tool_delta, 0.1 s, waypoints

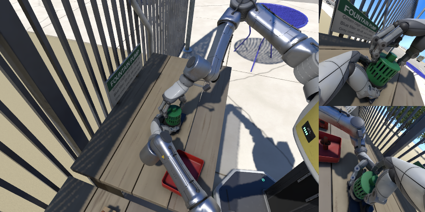R 55 627 539, 0 100 0, -91 0 -42, 64, tips 12 9 134, 26 89 135, 7 88 135, -12 47 60. L 51 695 532, 73 41 55, 61 0 -79, 69, tips 12 -9 134, 26 -94 136, 7 -93 135, -11 -47 60. Camera 729, -1 74 67, 100 1 0

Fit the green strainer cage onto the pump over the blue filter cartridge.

R500500499500500500485t503540492i498480497m500482496r501499500 L500500500502500500485t500463493i499518498m500519496r500501501
